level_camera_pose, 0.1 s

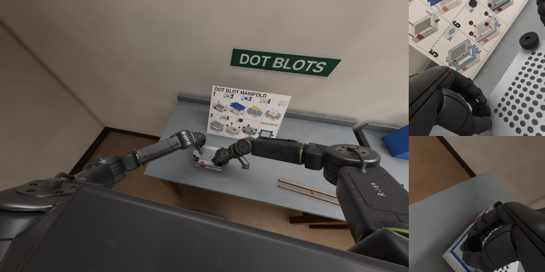R 83 671 270, 1 100 0, -100 1 2, 17, tips 13 24 104, 20 54 105, 6 55 105, -9 34 54, -18 33 49. L -20 670 383, 0 100 0, -53 0 -85, 18, tips 13 -22 105, 20 -51 105, 5 -54 105, -9 -34 55, -18 -33 50. Base. Camera 747, 0 83 55, 100 0 0
R521668318501600500400501502017t500500500i500500500m500500500r500500500l500500500 L495668346500600500447500415018t500500500i500500500m500500500r500500500l500500500 B500500500

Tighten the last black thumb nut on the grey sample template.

R521668318501600499406501535002t500512497i499494498m500494498r500500498l501500498 L495668346500600500423500436002t501491498i499503498m500506498r500500497l501500498
